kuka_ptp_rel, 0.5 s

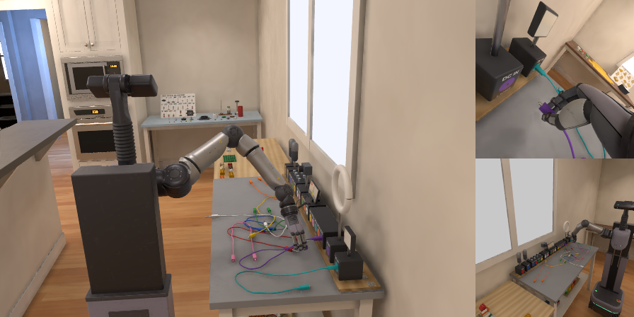R joints 131 42 -75 103 -6 -25 113, -2 -599 873, -4 -19 -98, -100 -1 4, 8, tips 14 29 105, 18 51 106, 4 49 105, -10 44 102. Torso joints 749. Base. Camera -1206 -336 1582, 96 -3 -29, -5 -100 -4

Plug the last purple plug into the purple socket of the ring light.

PTP_REL {A1 -1.91, A2 7.62, A3 1.96, A4 -11.79, A5 -1.54, A6 -0.87, A7 -3.26}
GRIP(0.0)
